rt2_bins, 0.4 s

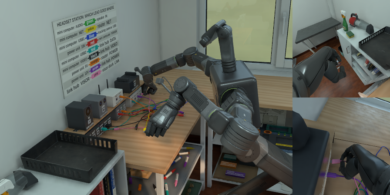R 485 -656 28, 38 -5 -92, -57 -80 -19, 0, tips 14 42 104, 19 54 108, 7 46 63, -10 43 55, -22 41 51. L 400 334 268, 35 -22 -91, -53 -85 0, 7, tips 17 -31 107, 18 -62 108, 6 -43 74, -10 -40 66, -22 -39 60. Base. Camera 333 1512 907, 6 -92 -38, -100 -5 -6

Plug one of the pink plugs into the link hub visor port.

0 127 128 128 128 128 128 255 126 120 138 126 135 137 128 128 126 128 129 127 128 129 126 128 128 128 128 128 128 238 128 128 128 128 128 128 128 128 128 128 128 128 128 128 128 128 128 128
